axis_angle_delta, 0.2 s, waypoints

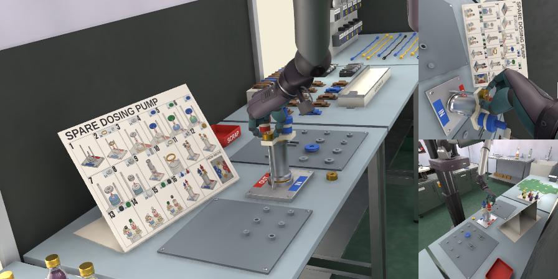R 489 50 964, 21 -47 -85, 91 42 -1, 12, tips 19 27 124, 16 63 124, 7 44 63, -10 41 57, -22 41 51. Base. Camera -12 1119 1369, 50 -80 -32, -86 -49 -13

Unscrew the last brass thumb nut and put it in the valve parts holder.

position: -0.5 0.3 -0.1; rotation: 0.06 0.03 1.00 27.6; gripper: 0.0; thumb: -0.4 1.4 -0.4; index: 0.1 -1.1 -0.3; middle: 0.0 0.1 -0.1; ring: 0.0 0.1 -0.1; little: 0.0 0.1 -0.1
base: 0.0 0.0 0.0
